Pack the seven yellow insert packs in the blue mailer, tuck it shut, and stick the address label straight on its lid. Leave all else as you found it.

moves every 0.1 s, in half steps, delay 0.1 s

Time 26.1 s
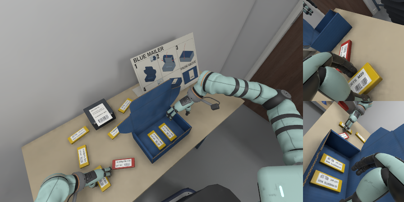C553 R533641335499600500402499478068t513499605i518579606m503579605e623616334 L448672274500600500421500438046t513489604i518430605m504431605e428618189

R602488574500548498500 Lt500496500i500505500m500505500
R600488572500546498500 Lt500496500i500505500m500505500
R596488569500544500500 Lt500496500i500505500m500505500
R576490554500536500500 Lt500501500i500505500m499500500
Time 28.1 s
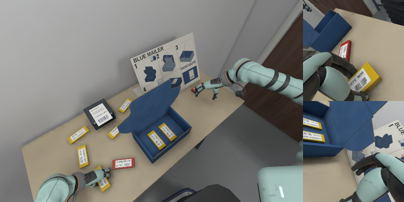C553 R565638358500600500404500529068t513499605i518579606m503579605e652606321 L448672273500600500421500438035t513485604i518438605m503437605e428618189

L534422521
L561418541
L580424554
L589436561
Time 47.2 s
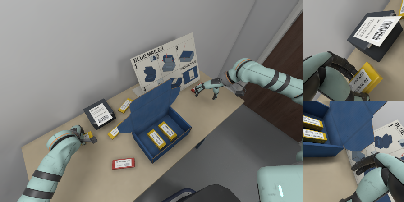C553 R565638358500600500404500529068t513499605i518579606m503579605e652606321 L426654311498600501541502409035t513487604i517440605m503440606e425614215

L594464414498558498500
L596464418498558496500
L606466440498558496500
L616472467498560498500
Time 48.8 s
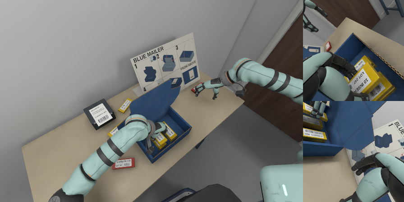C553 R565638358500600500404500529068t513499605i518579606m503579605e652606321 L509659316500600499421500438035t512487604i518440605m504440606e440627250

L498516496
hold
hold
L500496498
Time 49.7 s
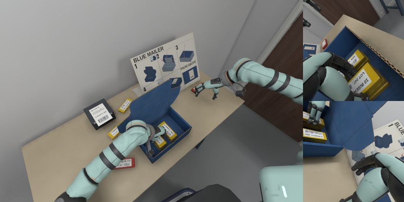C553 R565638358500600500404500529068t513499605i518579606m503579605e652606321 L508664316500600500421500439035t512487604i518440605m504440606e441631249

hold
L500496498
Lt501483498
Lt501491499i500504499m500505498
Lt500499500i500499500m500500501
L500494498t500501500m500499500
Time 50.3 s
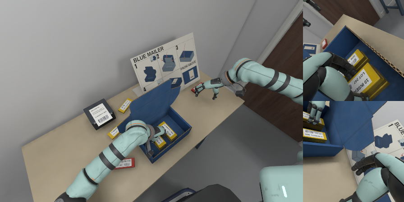C553 R565638358500600500404500529068t513499605i518579606m503579605e652606321 L508665316500600500421500438035t512488605i518440605m504440606e440631249

L500492498t500501500i500498500m500498500
L500480498t500502500i500498500m500498499
L500458496t500502500i500497500m500497500
L493432492t500507500i500491501m500489500
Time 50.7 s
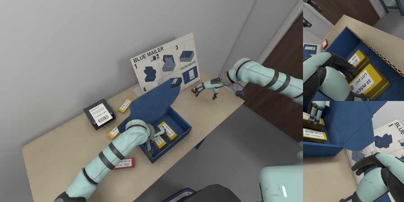C553 R565638358500600500404500529068t513499605i518579606m503579605e652606321 L508663316500600500421500438039t512490605i518438605m504437606e440630249

L485406487502498500500t500512500i500486501m500485500e484448499
L461414467502494500500i500486500m500486499e470452470
L431448443502490502500t500506499e454466429
L410476427502488502500t500501500
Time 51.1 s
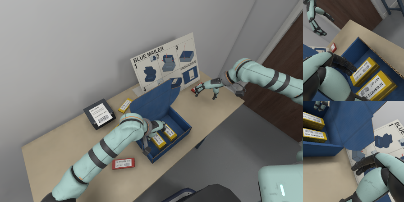C553 R565638358500600500404500529068t513499605i518579606m503579605e652606321 L504646313500600501423501437063t512500605i518424606m504424606e436620247

L403492419500488502500
L403498419500488504500
L404500421502488504500
L401500434502488504500
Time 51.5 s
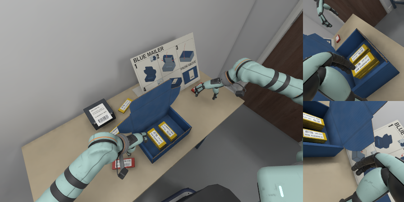C553 R565638358500600500404500529068t513499605i518579606m503579605e652606321 L483643296498600504429501430067t512501605i518421605m504420605e426614221

L392502452500488504500
L391506489502488506500
L398510532505490508500
L409514567505492508500
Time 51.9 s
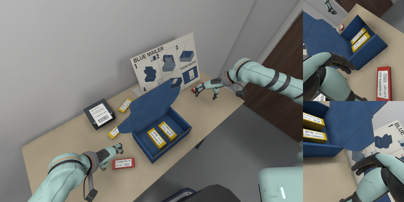C553 R565638358500600500404500529068t513499605i518579606m503579605e652606321 L461644287494600506435501424067t512501605i518421605m504420605e426606199

L421516588505494508500
L450520598505498508500
L488528605
L524534602502502506500
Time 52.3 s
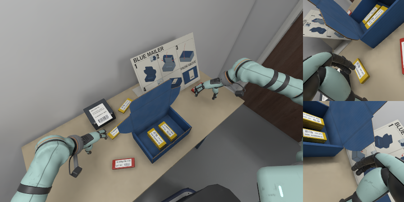C553 R565638358500600500404500529068t513499605i518579606m503579605e652606321 L444648306491599509438501421067t512501605i518421605m504420605e425616213

L551536592502506506500
L558532578502506504500
L549524556502504502500
L531516534
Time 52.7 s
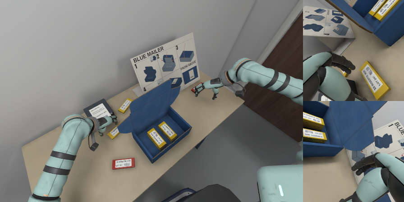C553 R565638358500600500404500529068t513499605i518579606m503579605e652606321 L452655326489599509435500424067t512501605i518421605m504420605e431624234

L513506513
hold
hold
L502498498
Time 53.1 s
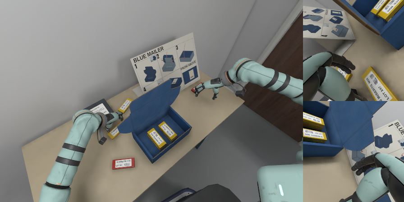C553 R565638358500600500404500529068t513499605i518579606m503579605e652606321 L456658331488599510435500424067t512501605i518421605m504420605e433626239

Lt501501500i500498500
Lt501509499i500490497m500495499
Lt498519494i500479491m500484495
Lt499525488i500474486m500477491
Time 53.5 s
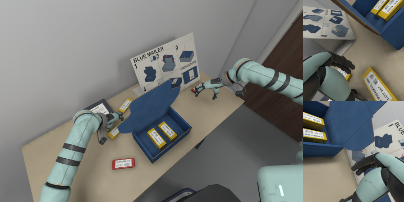C553 R565638358500600500404500529068t513499605i518579606m503579605e652606321 L456658331488599510435500424071t513503605i518418605m504419605e433626239

Lt500522485i500480488m500477489
Li500488492m500486492
Lm500490493
hold
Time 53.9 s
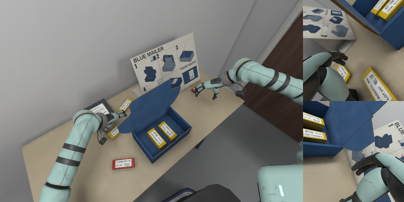C553 R565638358500600500404500529068t513499605i518579606m503579605e652606321 L456658331488599510435500424080t512529591i518392591m504394594e433626239

Lm500497498
L500508498t500496504i500505504m500505504
L500528498500502500500m500505504
L500544498t500496504i500505504m500505504
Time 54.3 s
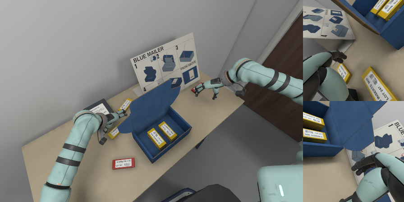C553 R565638358500600500404500529068t513499605i518579606m503579605e652606321 L456659331488599510435500424080t513531589i518391591m504390592e433626239

L498552498t500497503i500505504m500505504
L500548498i500505504m500505504
L500538498i500505504m500505504
L500522498t500497502i500506504m500505504
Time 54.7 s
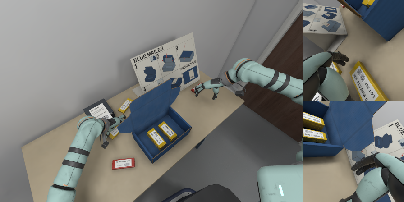C553 R565638358500600500404500529068t513499605i518579606m503579605e652606321 L456670331489599510434500425080t513526594i518398596m504397597e435632239

Lt500497502i500507504m500505503
L502498498t500496502i500507504m500506503
Lt500496502i500506503m500506503
Lt500496503i500500499m500505503
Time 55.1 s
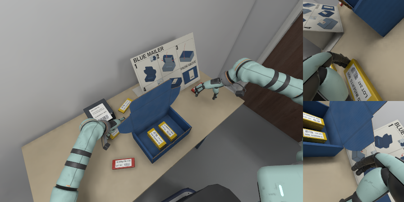C553 R565638358500600500404500529068t513499605i518579606m503579605e652606321 L456673331488599510434500425080t513522597i518405601m504403601e435634238

Lt500496503i500498499m500505503
Lt500498502m500505502
Lt500501499m500502501
Lt500495501i500503501m500502500
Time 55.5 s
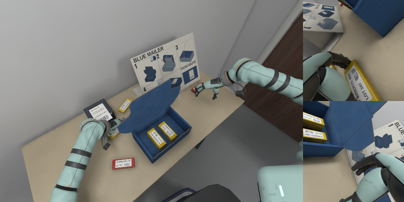C553 R565638358500600500404500529068t513499605i518579606m503579605e652606321 L456673331488599510434500425080t513519599i518404601m504408605e435634238

Lt500489503i500507502m500504500
Lt500484505i500510503m500506501
Lt500487504m500508501
Lt500487504i500509503m500510502
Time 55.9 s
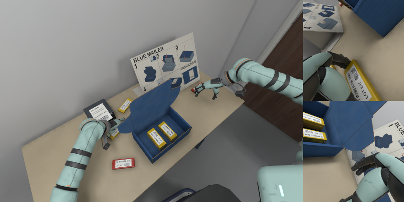C553 R565638358500600500404500529068t513499605i518579606m503579605e652606321 L456673331488599510434500425080t513516600i518407601m504407604e435634238

hold
L500492498
L500470496
L495442490
L475424466500498500500
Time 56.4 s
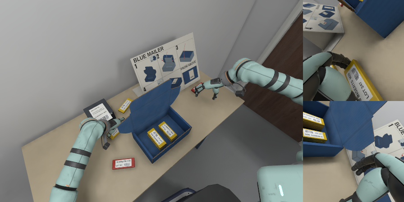C553 R565638358500600500404500529068t513499605i518579606m503579605e652606321 L456671331488599510434500425080t514515601i518407602m504408604e435633238

L455420437500494500500t498488503
L443426416500492500500
L446438404500492500500
L476450394500490498500
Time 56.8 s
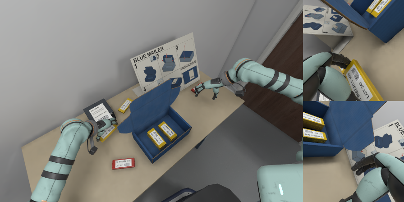C553 R565638358500600500404500529068t513499605i518579606m503579605e652606321 L447655319487599510437500422080t514515601i518407602m504408604e428623226

L513458389498488498500
L550468394498488500500
L579478404498486500500
L601486432498476498500t498489502i500510503
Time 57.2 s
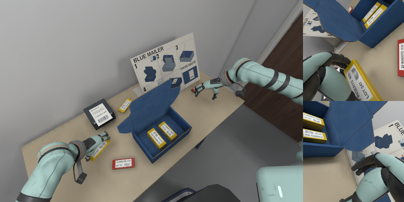C553 R565638358500600500404500529068t513499605i518579606m503579605e652606321 L448646296486599510444501417080t513515601i518407602m504407604e425610203

L614490465496464496500
L612494515496454496500
L605496558500446498500
L602494578502442500500
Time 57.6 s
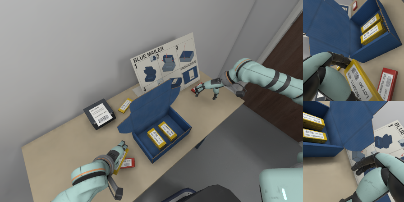C553 R565638358500600500404500529068t513499605i518579606m503579605e652606321 L471644289485599504467499405080t513515601i518407601m504407604e425607207

L603492584502442500500
L601494582502444500500
L601494580500442500500
L601494580500442500500t497491502m500511501
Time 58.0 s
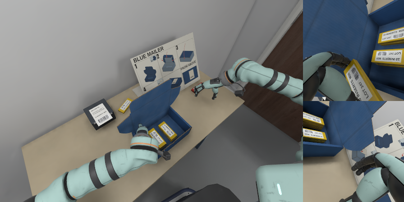C553 R565638358500600500404500529068t513499605i518579606m503579605e652606321 L493644307485599498511500401080t513515601i518407601m504407604e436606249

L596500579502444502500e633454614
L586524574502448500500e627486588
L571550561502456498500
L541576533502474498500
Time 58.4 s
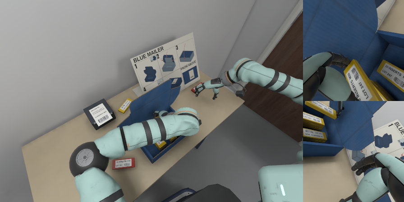C553 R565638358500600500404500529068t513499605i518579606m503579605e652606321 L514646325486599491551500414080t512515601i518407602m504408604e465596275

L513590509502490498500
L500572496502498498500
L498542494
L500516496
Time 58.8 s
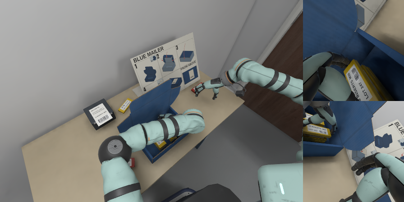C553 R565638358500600500404500529068t513499605i518579606m503579605e652606321 L520663330487599490561501421080t512515601i518407602m504408604e475605280

hold
Lt499491502i499510503
hold
L498498496
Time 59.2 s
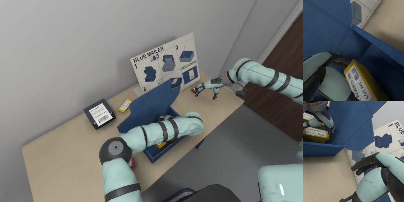C553 R565638358500600500404500529068t513499605i518579606m503579605e652606321 L520665330487599491561500421080t512515601i518407602m504408604e475607280

hold
hold
L498498496
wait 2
Lt499494502i500508503m500508502
Lt500498501i500503501m500503501
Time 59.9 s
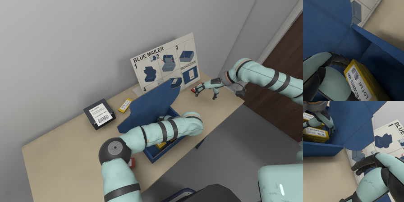C553 R565638358500600500404500529068t513499605i518579606m503579605e652606321 L519666330488599490561500421080t513516600i518407602m504408605e474607280

L500496498t500501500i500499500m500499500
L500490498t500501499i500498499m500498499
L500476496t500501499i500498498m500498498
L500460496t497502498i500498498m500498498e498484498
L498444498t500504497i500495496m500494495
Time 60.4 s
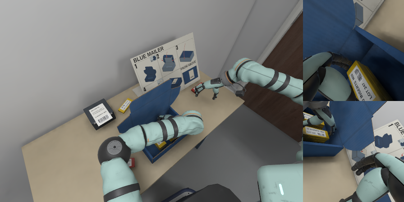C553 R565638358500600500404500529068t513499605i518579606m503579605e652606321 L520662330487599491561500421080t513518599i518405600m504406603e474606280

L498434498t498503498i500496498m500494496
L500442496t501502499i500497499
L500458498i500498500
L500478498t502501500
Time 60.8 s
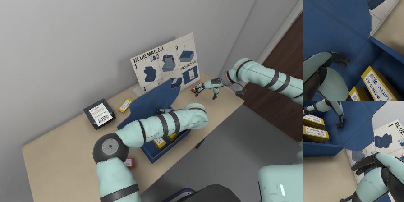C553 R565638358500600500404500529068t513499605i518579606m503579605e652606321 L519650329487599491561500421080t511521597i518401598m504400599e474598279

hold
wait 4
L500496498
hold
hold
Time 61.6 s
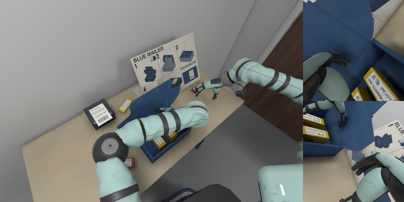C553 R565638358500600500404500529068t513499605i518579606m503579605e652606321 L520649330487599491561500421080t513522597i518400598m504400599e474596279

L499470486500504500500
L498442472500510500500e485466487
L484422455500516500500e466458475
L467410442500520500500e443454458
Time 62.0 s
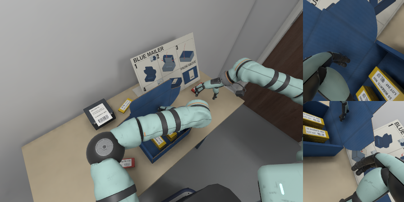C553 R565638358500600500404500529068t513499605i518579606m503579605e652606321 L519641326487599491557500418080t513522597i518400598m504400599e472591278

L445416432498524500500e423466444
L424430428498526500500
L414440425498528500500
L410446425498528500500e404512405
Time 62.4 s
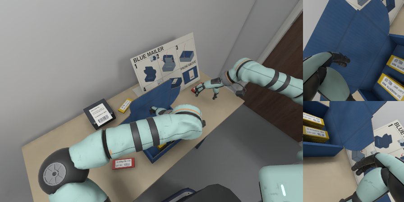C553 R565638358500600500404500529068t513499605i518579606m503579605e652606321 L506624312486599495540501408080t513522597i518400598m504400599e455584265

L408448429498528500500e412524399
L405450437498530500500e419532390
L394456458498532500500e436552395
L384466485498534502500
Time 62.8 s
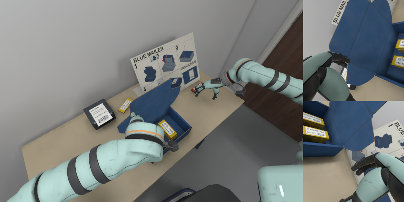C553 R565638358500600500404500529068t513499605i518579606m503579605e652606321 L486614298485599498518501402080t513522597i518400598m504400599e436588242

L385480519498534502500
L393490541498532502500
L415496541500524502500
L442500531500516502500
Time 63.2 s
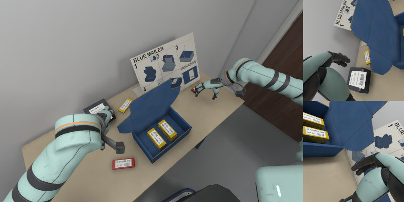C553 R565638358500600500404500529068t513499605i518579606m503579605e652607321 L462610303485599501493500400080t513522597i518400598m504400599e428601228

L471498516500508502500
L492498503
L500498498
hold
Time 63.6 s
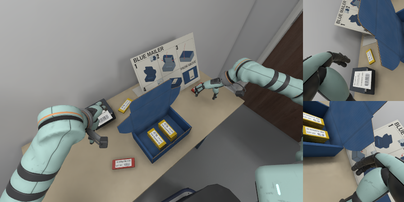C553 R565638358500600500404500529068t513499605i518579606m503579605e652607321 L456610307484599502487500401080t513522597i518400598m504400599e428605229

hold
hold
hold
L502496498
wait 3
B500504495
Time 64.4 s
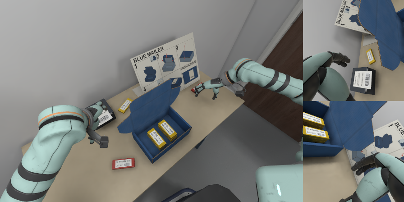C553 R565638358500600500404500529068t513499605i518579606m503579605e652607321 L456610307484599502488500401080t513522597i518400598m504400599e428605229

B499514482
L498498496 B499528465
B500539451
B500545443
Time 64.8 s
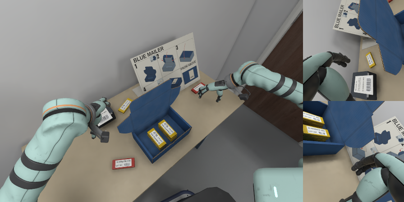C553 R569638354499600499407500537068t513499605i518579606m503579605e652607313 L457610311484599503480500402080t513522597i518400598m504400599e423605233

B500545442
B500540448
B500530461
B500516479
